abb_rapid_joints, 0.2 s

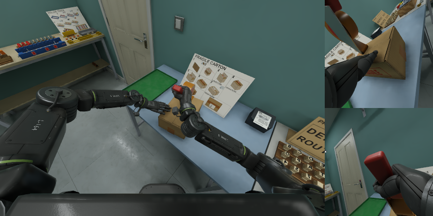R joints 24 33 -53 126 -40 -59 125, 522 -55 1164, 74 60 -31, 66 -58 48, 0, tips 13 37 102, 18 41 105, 5 36 101, -10 46 99, -23 59 91. L joints 79 26 -117 72 -34 27 102, 540 35 935, 3 -14 -99, -15 98 -15, 28, tips 47 -88 62, 23 -123 79, 5 -133 80, -15 -124 79, -34 -103 72. Torso joints 867. Base. Head 0 52. Camera 126 -1 1530, 61 0 -79, 0 -100 0
T_ROB_R: MoveAbsJ [23.9,33.5,-52.8,126.3,-39.7,-59.1,124.9], vmax, fine, tool0;
T_ROB_R: g_MoveTo 0.0;
T_ROB_R: Set_thumb [13.3,36.7,102.2];
T_ROB_R: Set_index [18.3,40.9,104.8];
T_ROB_R: Set_middle [4.9,36.1,101.4];
T_ROB_R: Set_ring [-9.7,46.1,98.7];
T_ROB_R: Set_little [-22.9,58.9,91.5];
T_ROB_L: MoveAbsJ [78.6,25.8,-117.1,71.9,-34.3,26.8,102.4], vmax, fine, tool0;
T_ROB_L: g_MoveTo 27.7;
T_ROB_L: Set_thumb [46.8,-87.5,62.1];
T_ROB_L: Set_index [23.4,-122.8,78.7];
T_ROB_L: Set_middle [5.0,-133.0,80.3];
T_ROB_L: Set_ring [-14.9,-123.9,79.1];
T_ROB_L: Set_little [-33.5,-103.5,71.5];
Set_torso [866.6];
Set_base [0.0,0.0,0.0];
Set_head [-0.1,52.1];

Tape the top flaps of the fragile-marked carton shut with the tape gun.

T_ROB_R: MoveAbsJ [21.5,32.1,-54.6,128.5,-43.1,-60.3,124.1], vmax, fine, tool0;
T_ROB_R: Set_thumb [17.4,66.4,85.1];
T_ROB_R: Set_index [15.3,23.3,95.3];
T_ROB_R: Set_middle [3.9,31.5,98.2];
T_ROB_R: Set_ring [-9.3,42.1,96.6];
T_ROB_R: Set_little [-22.2,49.8,90.3];
T_ROB_L: MoveAbsJ [79.2,24.3,-119.0,70.5,-34.6,27.0,104.4], vmax, fine, tool0;
T_ROB_L: g_MoveTo 12.4;
T_ROB_L: Set_thumb [47.3,-87.1,62.2];
T_ROB_L: Set_index [20.4,-119.0,81.4];
T_ROB_L: Set_middle [0.0,-123.0,90.3];
T_ROB_L: Set_ring [-14.8,-116.9,87.1];
T_ROB_L: Set_little [-33.6,-103.5,71.6];
Set_base [0.0,-0.1,0.0];
Set_head [0.1,52.1];
